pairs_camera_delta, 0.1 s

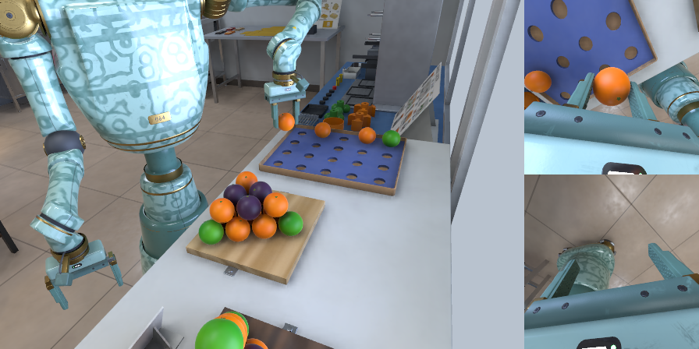R -396 273 779, 6 85 53, -87 31 -39, 110. L 71 -160 1010, 6 84 54, -95 21 -23, 53. Base. Camera 1385, -6 -85 -53

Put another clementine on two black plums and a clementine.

R: position x=+0 y=+0 z=+0 | L: position x=-20 y=+19 z=-48 rotation rx=-0.1 ry=+0.1 rz=+0.0 grip=-2 | base forward=+0 left=+0 turn_left=+0.0
